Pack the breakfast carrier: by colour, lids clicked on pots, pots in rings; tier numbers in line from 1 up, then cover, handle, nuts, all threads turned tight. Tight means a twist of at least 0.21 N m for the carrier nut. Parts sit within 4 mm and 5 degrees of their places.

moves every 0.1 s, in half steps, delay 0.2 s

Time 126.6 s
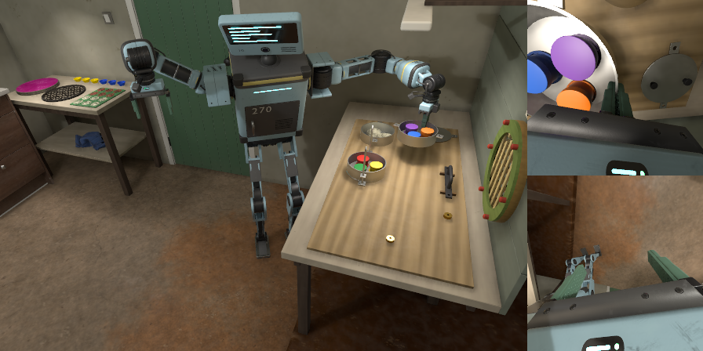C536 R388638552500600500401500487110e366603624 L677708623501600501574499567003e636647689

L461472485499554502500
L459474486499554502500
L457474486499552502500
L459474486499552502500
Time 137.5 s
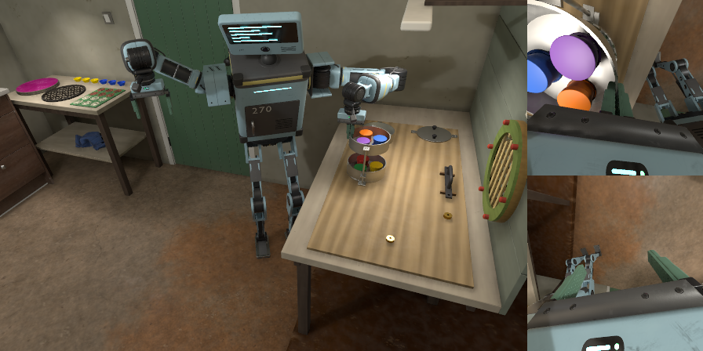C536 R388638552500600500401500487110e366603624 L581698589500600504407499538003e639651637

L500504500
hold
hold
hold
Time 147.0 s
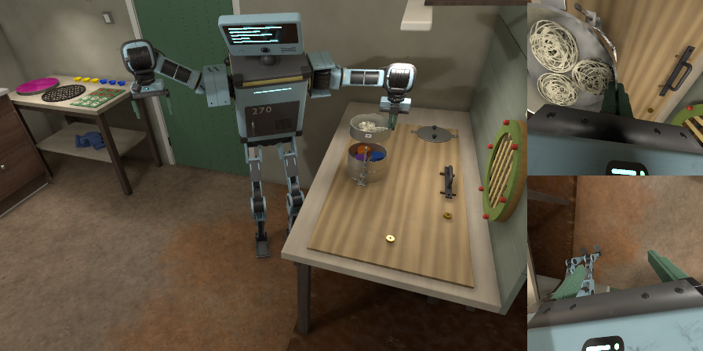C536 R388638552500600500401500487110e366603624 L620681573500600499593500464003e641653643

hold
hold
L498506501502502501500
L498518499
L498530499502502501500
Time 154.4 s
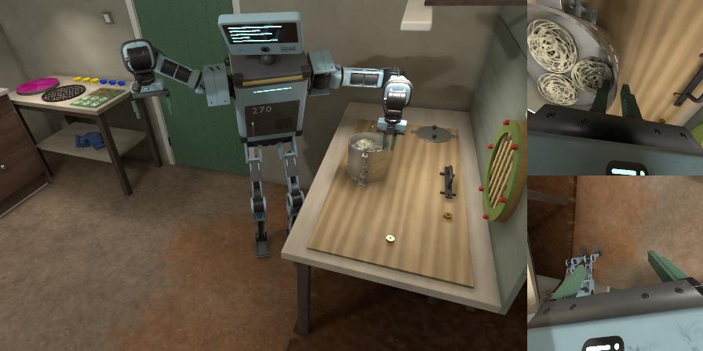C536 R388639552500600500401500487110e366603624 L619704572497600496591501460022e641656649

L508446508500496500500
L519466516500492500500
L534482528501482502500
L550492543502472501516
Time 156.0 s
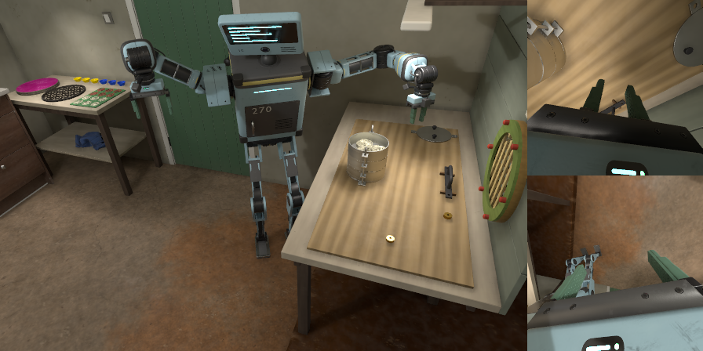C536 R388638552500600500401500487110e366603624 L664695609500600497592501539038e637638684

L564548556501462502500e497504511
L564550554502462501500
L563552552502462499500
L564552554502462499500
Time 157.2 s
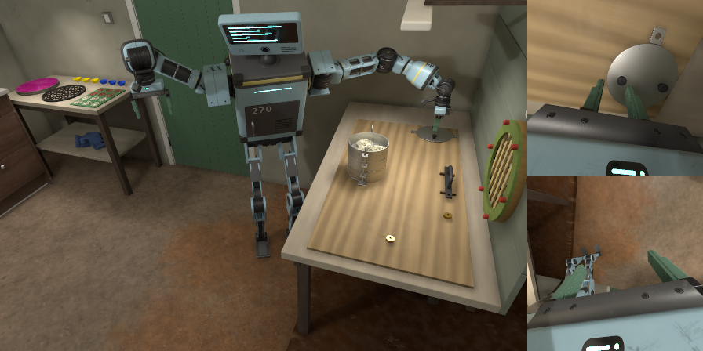C536 R388638552500600500401500487110e366603624 L703724642499600499538501592038e640644678

hold
hold
hold
L502508501
L503518505499500498500
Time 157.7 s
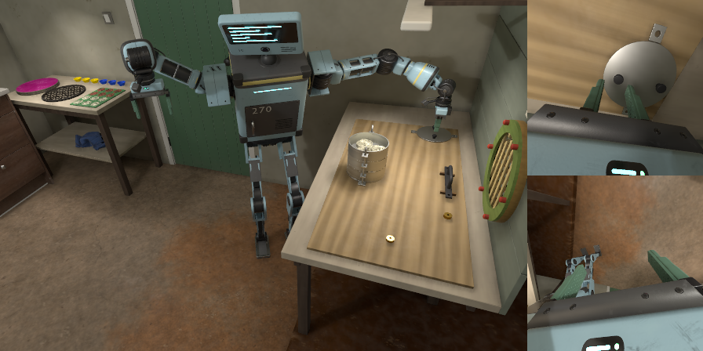C536 R388638552500600500401500487110e366603624 L704724643499600500537501593038e640644677

L505534505
L507546504
L505548503
L502540501
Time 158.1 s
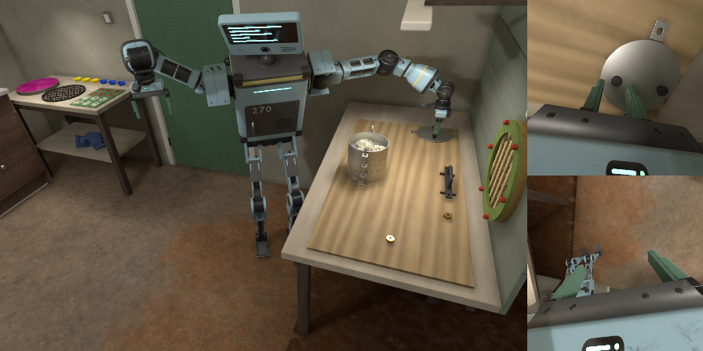C536 R387638552500600500401500487110e366603624 L705731644500600500537501593038e640647674

L500528500
L500518500
hold
L500502500
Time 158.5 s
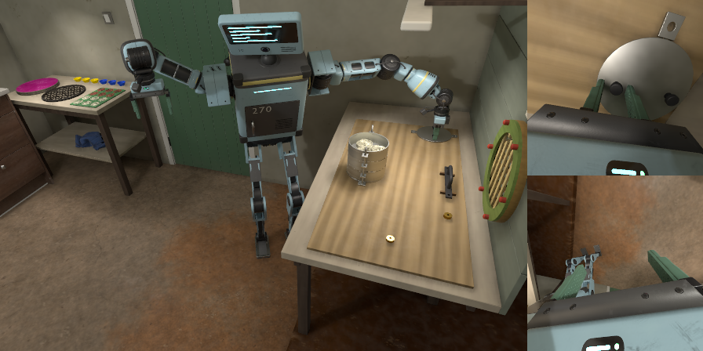C536 R388638552500600500401500487110e366603624 L705738644500600500537500593038e641649671

L499500498500500500462
hold
L500500500
hold
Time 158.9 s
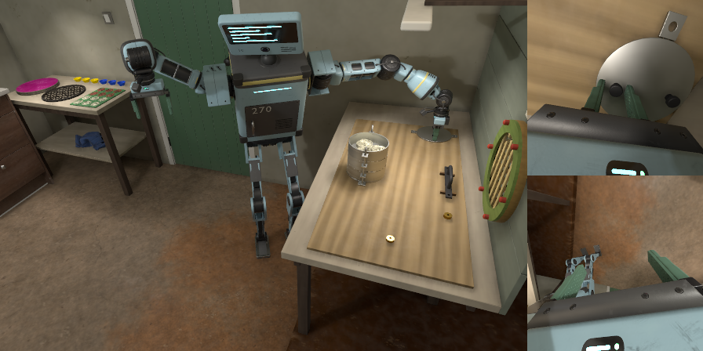C536 R388638552500600500401500487110e366603624 L705738644500600500537500593022e641649671

L500498500
L500488500
L498472501
L489452497502504499500
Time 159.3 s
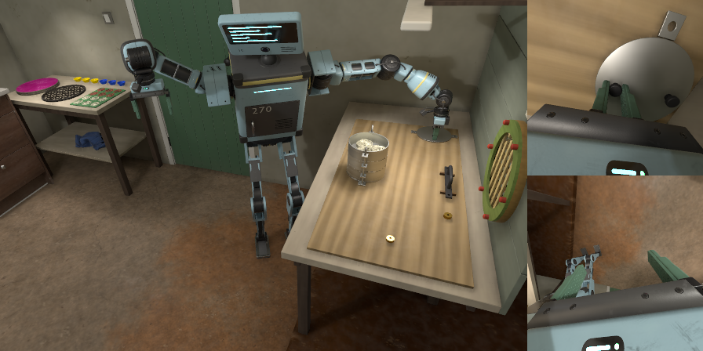C536 R388638552500600500401500487110e366603624 L705738644500600500537501593021e641649672

L474436488502510499500e487472547
L452432473499522498500
L432436462500530500500
L423438458500534500500
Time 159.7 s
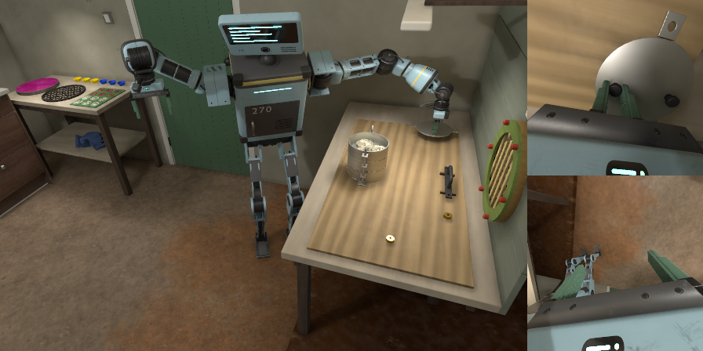C536 R388639552500600500401500487110e366603624 L699725641501600500545500589021e639643681

L419438457500536500500
L419438457501536502500e485480531
L418438455502536501500e488488524
L418438455500536500500e490488517
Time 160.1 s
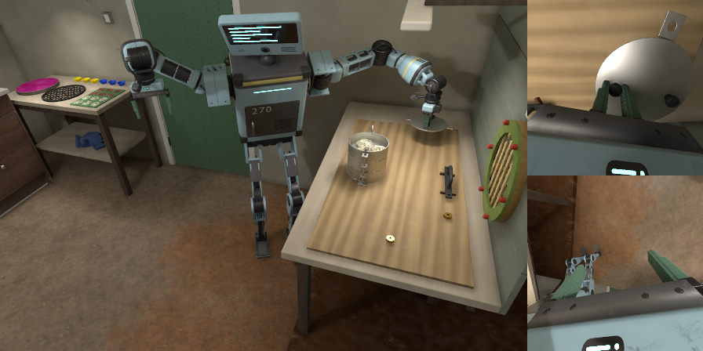C536 R388638552500600500401500487110e366603624 L682712631501600500567500574021e635636690

L418438455501536502500e494488508
L418438455501536502500e499494502
L416440456501536502500e503500495
L416444454500536500500e505504488
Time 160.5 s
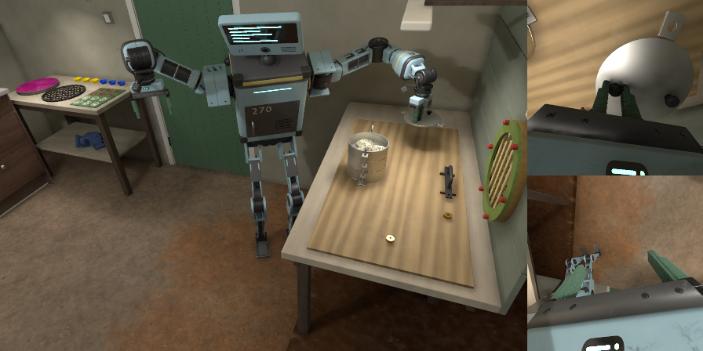C536 R388638552500600500401500487110e366603624 L664698622501600500585500553021e633634692

L413452450500538500500e511508479
L408458449501538502500e516514467
L408466448501536502500
L405478446502536499500
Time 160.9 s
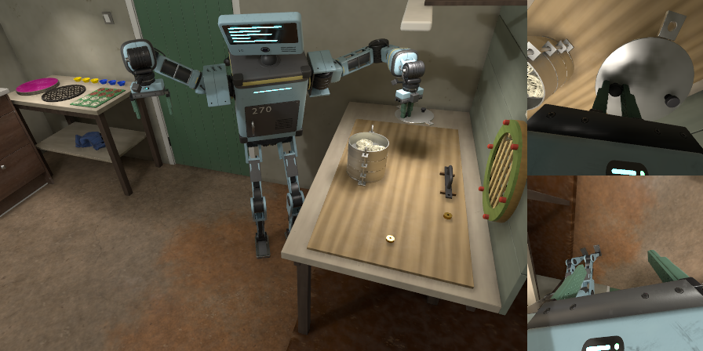C536 R388638552500600500401500487110e366603624 L645687611501600500596500528021e635635688

L403484447500538500500
L403492447501536502500
L403498447501536502500
L403500447500536500500
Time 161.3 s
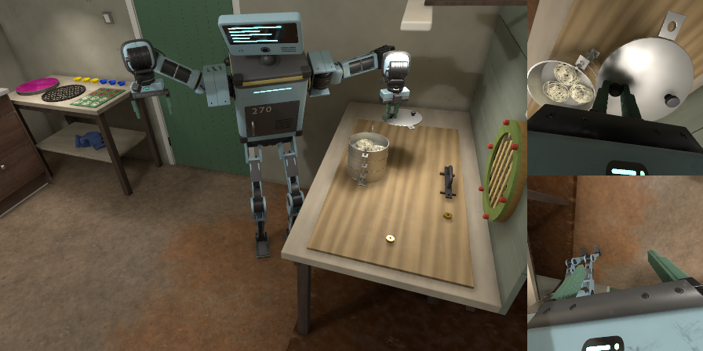C536 R388638552500600500401500487110e366603624 L624683600500600500600500500021e640641674

L405500446500536500500
L415500450500532500500e499546393
L425500460500528500500
L447498472500520500500
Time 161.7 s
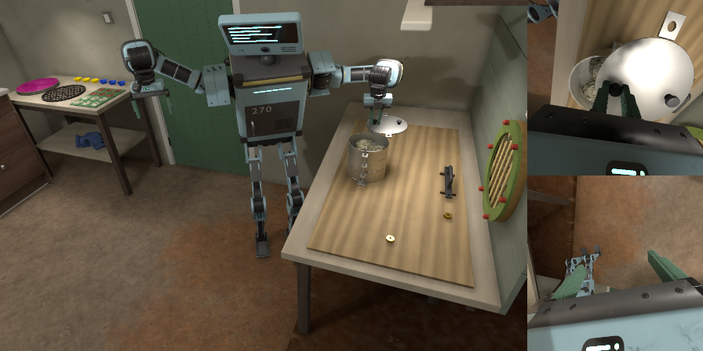C536 R388638552500600500401500487110e366603624 L603684589500600500597500474021e642652651

L469500483500512500500
L485500491498506501500
hold
L500498500
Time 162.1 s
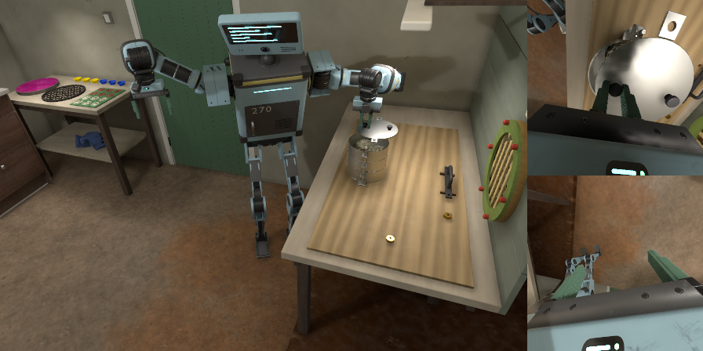C536 R388639552500600500401500487110e366603624 L595684584500600500593500463021e640656641

L500498500499500498500
hold
hold
hold
L490502501
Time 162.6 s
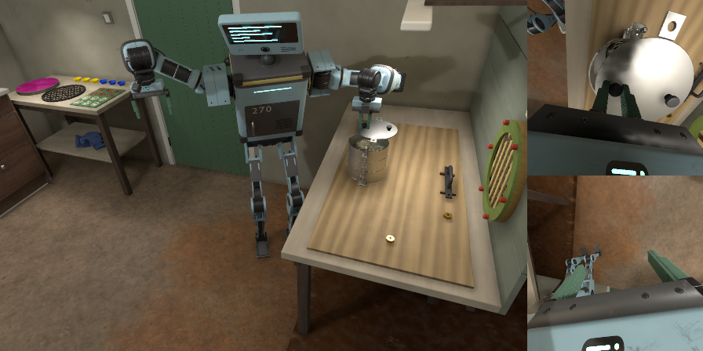C536 R388638552500600500401500487110e366603624 L595684584500600500593500463021e640656641

L478508502
L471516501500502500500
L471520501
L482524501
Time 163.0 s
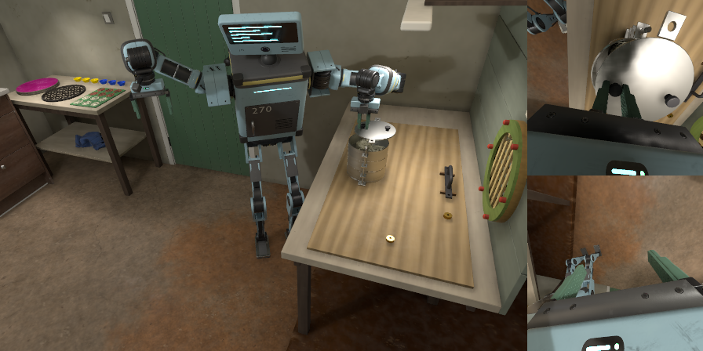C536 R388638552500600500401500487110e366603624 L592685585500600500593500463021e639657638

L494524502
L501522502
L500516500
L500510500
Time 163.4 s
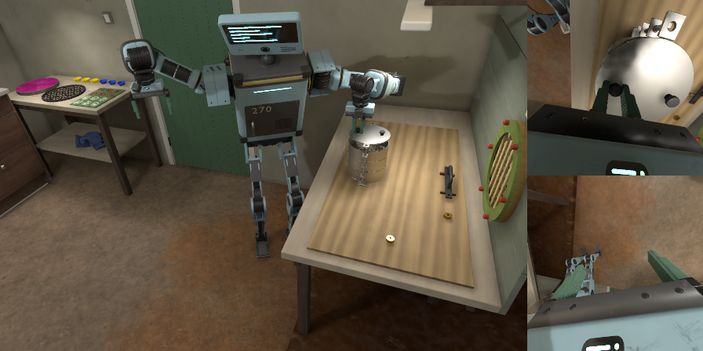C536 R388638552500600500401500487110e366603624 L588690585500600500593500462021e639659638

hold
hold
hold
hold
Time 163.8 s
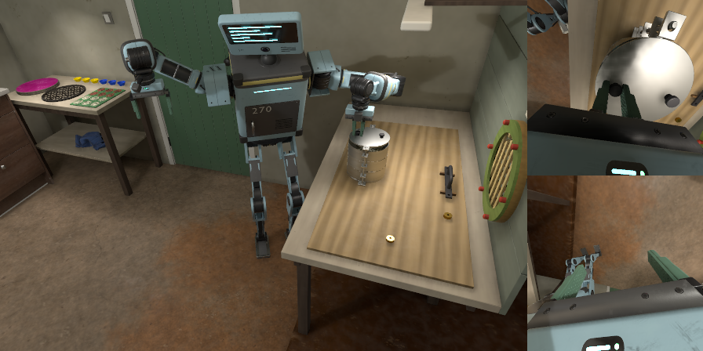C536 R388638552500600500401500487110e366603624 L588692585500600500593500462021e639659639

L500502500
L500508500
L500514500
L500514500
L501510502
L501510502
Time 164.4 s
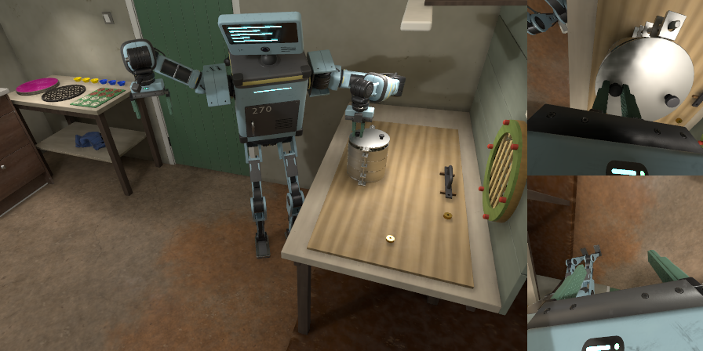C536 R387638552500600500401500487110e366603624 L588694585500600499593499463021e639660639

hold
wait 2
L501502502
L501496502502500506500
L500490500
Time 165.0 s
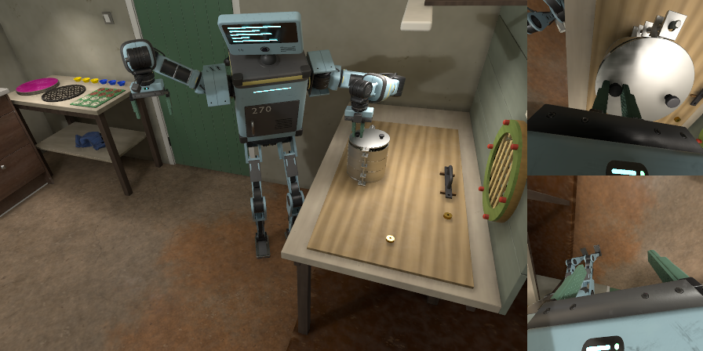C536 R387639552500600500401500487110e366603624 L588694585501600499593498463021e639660639

L500486500501500502500
L500488500
hold
hold
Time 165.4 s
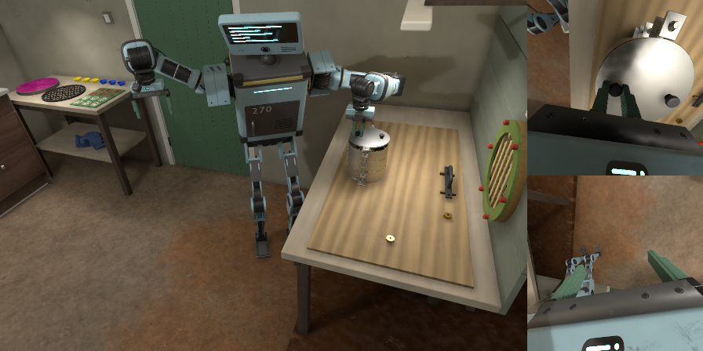C536 R388638552500600500401500487110e366603624 L588692585498600500593502463021e640659640

hold
hold
L500504500
L498510501
L498514501
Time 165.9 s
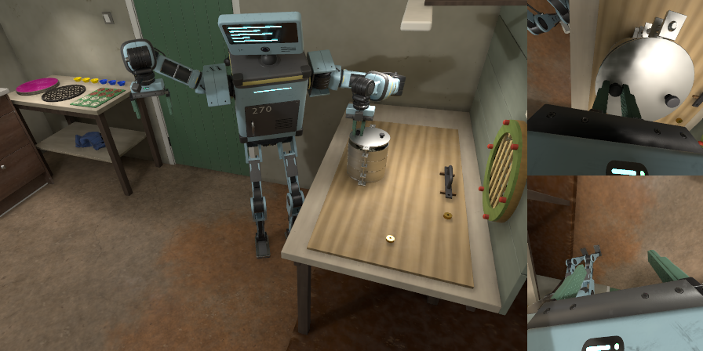C536 R388638552500600500401500487110e366603624 L588692585498600500593502463021e640659640

L500514500
L502510499
hold
hold
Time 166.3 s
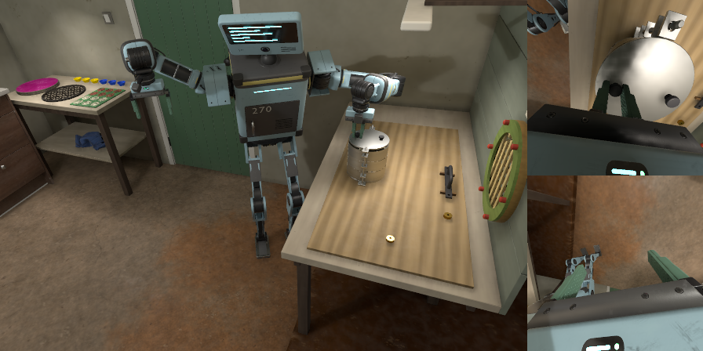C536 R388638552500600500401500487110e366603624 L588695585498600500593502463021e640660640

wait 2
L500502500
L500506500
L500508500
L500508500500500500517
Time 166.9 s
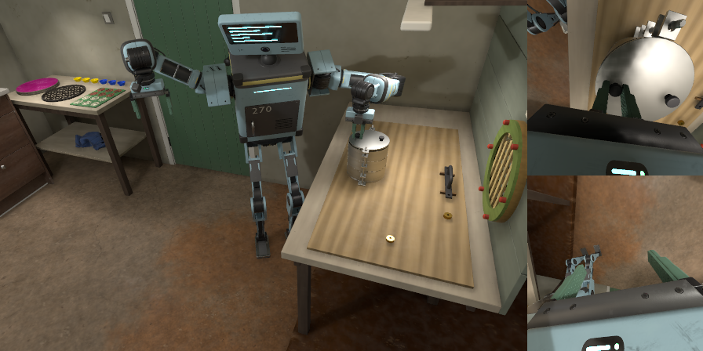C536 R388638552500600500401500487110e366603624 L588696585498600500593502463021e640660641

hold
hold
hold
L500498500
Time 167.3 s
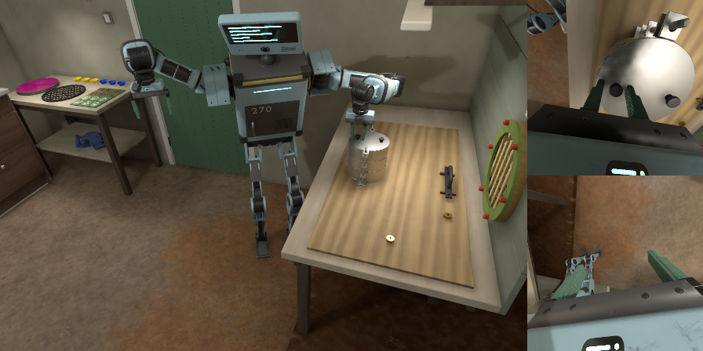C536 R388638552500600500401500487110e366603624 L588697585498600500593502463038e640660641

L498488501
L500474500
L504458499
L508448498500496500500
L517460494501482502500
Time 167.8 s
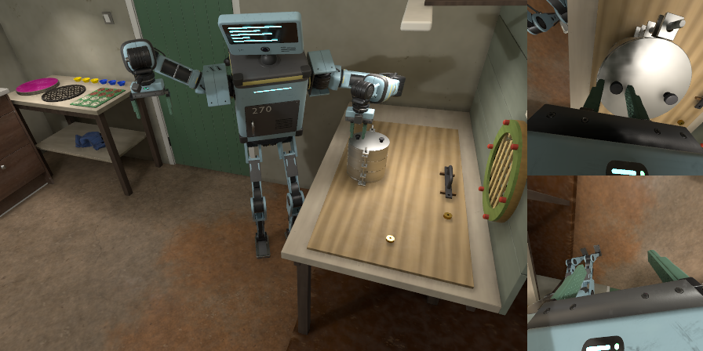C536 R388638552500600500401500487110e366603624 L589693585498600500593502463038e640659640

L528478489501466504500
L547490482500448506500
L563496473500432506496
L578500467498422509500
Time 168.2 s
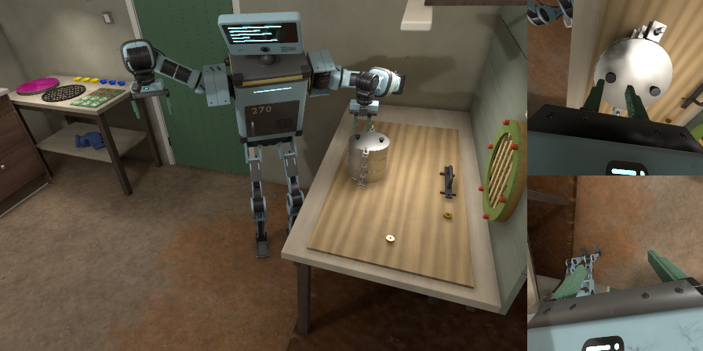C536 R387639552500600500401500487110e366603624 L593686583496600500598504480038e640657641

L585500463496416509500
L589500462494414508500
L589502462494412508500
L591508462496412507500e503490510
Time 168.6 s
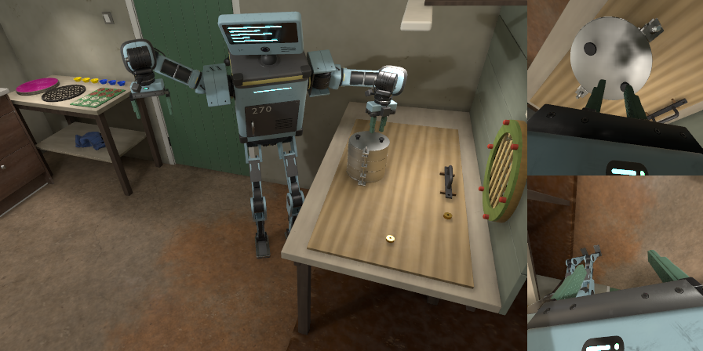C536 R388638552500600500401500487110e366603624 L611686575491599494591511539034e641655648

L589516460496412507500
L587524461492412502500
L587532463489412497500
L586542465488412495500
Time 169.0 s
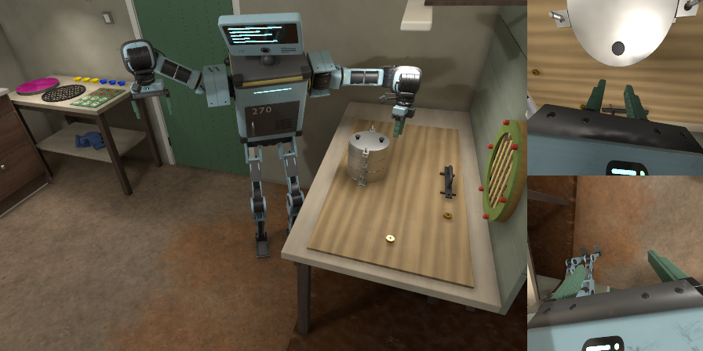C536 R388639552500600500401500487110e366604624 L631688567492599485546517587034e642654649

L586548465488412495500
L584554466491412496500
L582556466491412496500
L583556468490412494500
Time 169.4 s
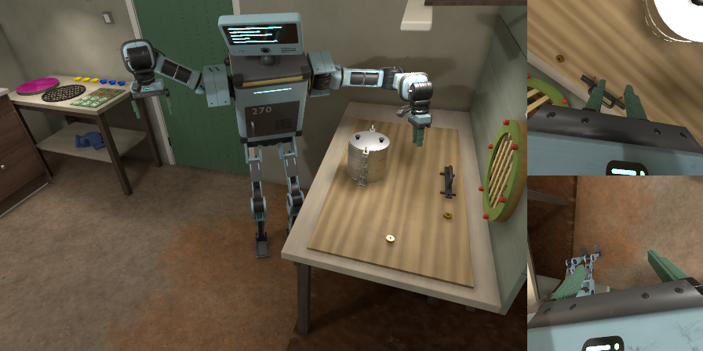C536 R388638552500600500401500487110e366604624 L650697559508597477483524596034e641657647

L581556469490414494500
L573552473490420494500
L564546477491428496500
L545532482493448496500
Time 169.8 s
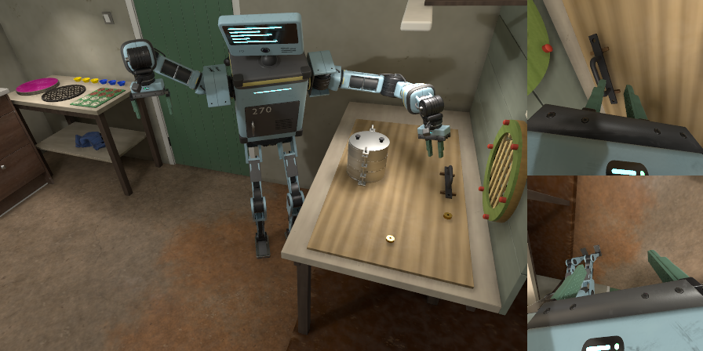C536 R388638552500600500401500487110e366604624 L668709552524595482429530564034e638664637

L526520487497468497500
L511510493499486498500
hold
hold
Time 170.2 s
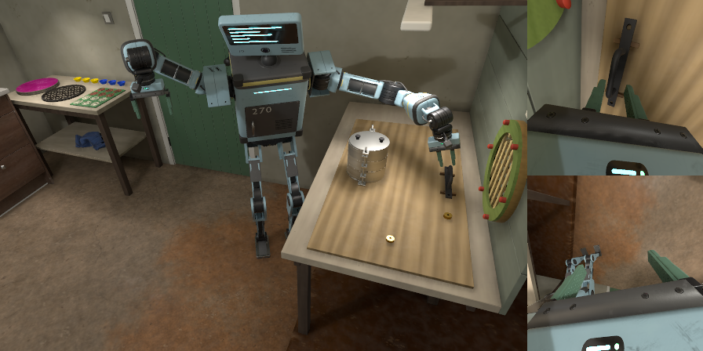C536 R388638552500600500401500487110e366604624 L677716549531594488412534535034e636666629

hold
hold
L504506499
L510516497
L515532496499502498500
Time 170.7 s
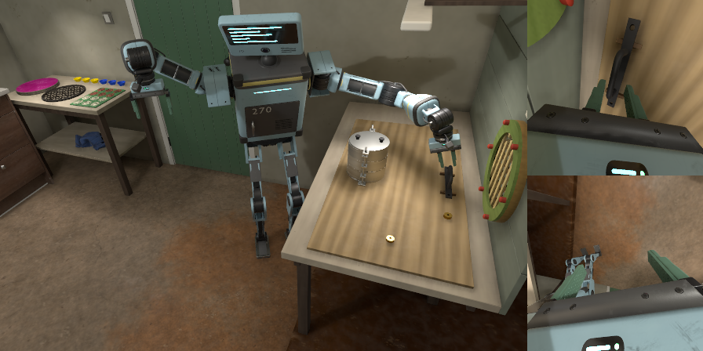C536 R387638552500600500401500487110e366604624 L677716549532594487413534535034e635667629

L521544493
L519546493
L515540494
L509530496
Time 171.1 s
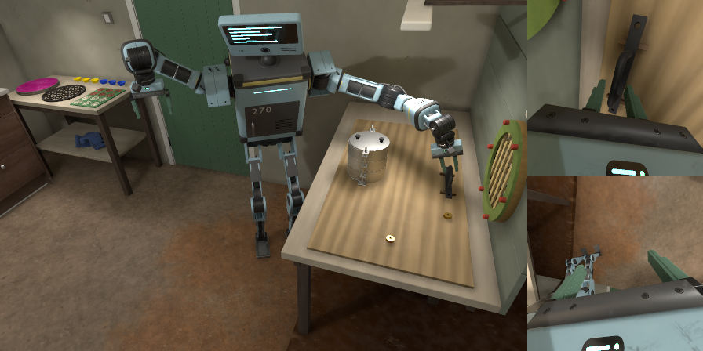C536 R388638552500600500401500487110e366604624 L681724548532594487413535535034e634669626

L506518498
L502508499
hold
hold
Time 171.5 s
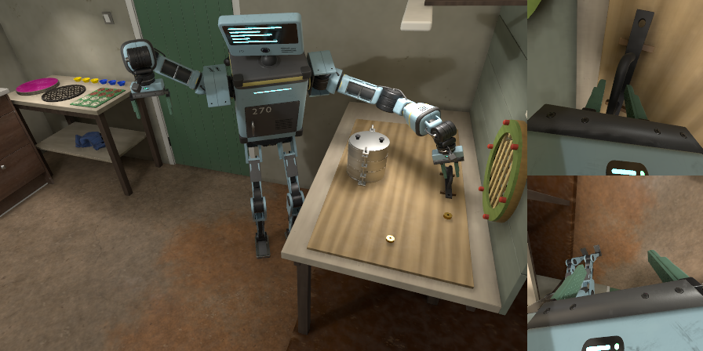C536 R388638552500600500401500487110e366604624 L683729547532594487413535535034e632671624

L500500500500500500466
hold
hold
hold
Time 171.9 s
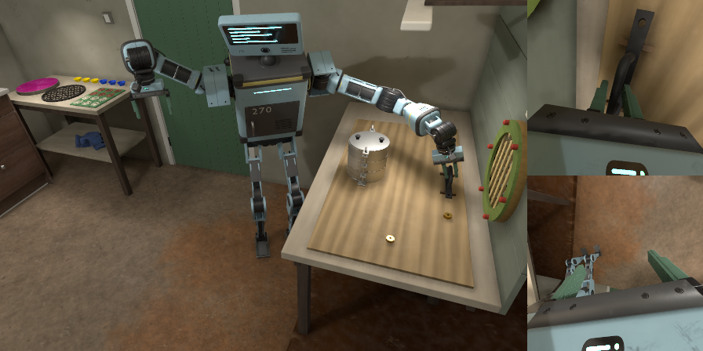C536 R388638552500600500401500487110e366604624 L683729547532594487413535535013e632671624

L500498500
L500486500
L501470502
L497446513498504501500
L491426529500508500500
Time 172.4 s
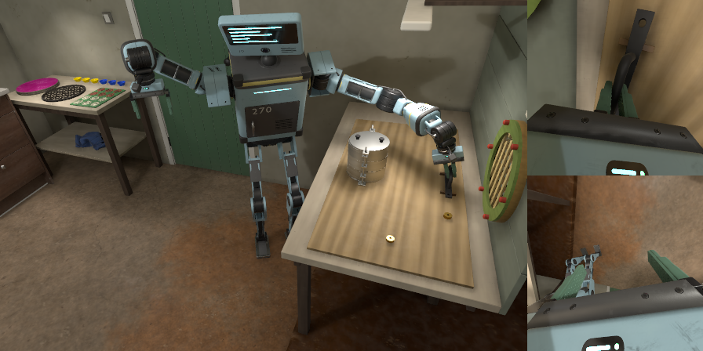C536 R388638552500600500401500487110e366604624 L683727547532594487413535535013e633670625

L489416553500512500500
L482416567501516502500
L480418573501518502500
L480418573500518500500
